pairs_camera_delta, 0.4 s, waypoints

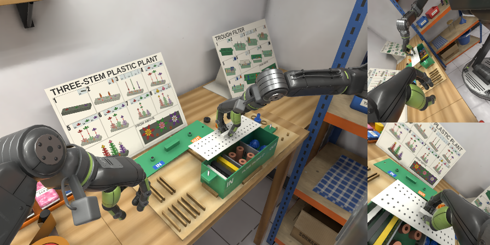R 137 27 789, 1 81 59, -68 -42 59, 7, tips 15 36 124, 24 57 125, 6 57 125, -10 41 57, -21 41 52. L -102 161 475, 1 81 59, -73 41 -54, 20, tips 15 -30 124, 24 -64 126, 6 -65 126, -10 -40 66, -21 -39 60. Base. Camera 614, 0 -80 -60

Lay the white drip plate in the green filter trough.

R: position x=+0 y=+0 z=-2 grip=-7 thumb thumb_x=+1 thumb_y=+20 thumb_z=-7 index index_x=-2 index_y=-9 index_z=-3 middle middle_x=-1 middle_y=-10 middle_z=-5 ring ring_x=+0 ring_y=+2 ring_z=-1 little little_x=+0 little_y=+1 little_z=-1 | L: position x=+1 y=+0 z=+0 grip=-1 thumb thumb_x=+0 thumb_y=+0 thumb_z=+0 index index_x=+0 index_y=+1 index_z=+0 middle middle_x=+0 middle_y=+0 middle_z=+0 ring ring_x=+0 ring_y=+0 ring_z=+0 little little_x=+0 little_y=+0 little_z=+0 | base forward=+0 left=+0 turn_left=+0.0
